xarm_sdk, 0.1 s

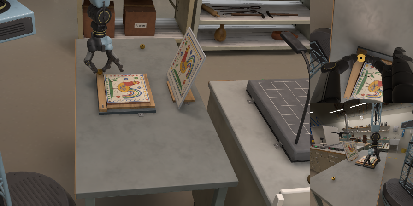R 558 68 61, 0 0 -100, 95 -31 0, 20, tips 0 -23 175, 30 102 174, 0 20 177, -30 100 174. Base. Camera -352 -1253 1013, 57 58 -58, 75 -66 7
arm.set_servo_cartesian([557.9, 68.3, 60.7, -179.9, -0.1, 71.9])
arm.set_gripper_position(112)
arm.move_thumb(0.0, -23.2, 174.7)
arm.move_index(30.3, 101.6, 174.2)
arm.move_middle(0.0, 20.2, 177.0)
arm.move_ring(-30.3, 100.1, 174.4)
base.move(0.0, 0.0, 0.0)

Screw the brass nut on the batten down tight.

arm.set_servo_cartesian([557.7, 69.4, 65.6, -179.9, -0.1, 72.4])
arm.set_gripper_position(0)
arm.move_thumb(0.0, -4.2, 167.7)
arm.move_index(30.3, 106.6, 171.2)
arm.move_middle(0.0, -8.8, 164.0)
arm.move_ring(-30.3, 99.7, 174.6)
base.move(-0.1, 0.0, 0.0)
